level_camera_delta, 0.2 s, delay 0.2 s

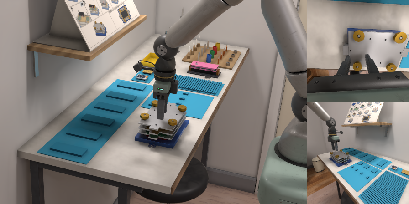R 66 740 1472, 0 100 0, 20 0 98, 40. Camera 839, 2 43 90, 100 -5 0

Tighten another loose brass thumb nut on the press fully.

R480500507500399500500
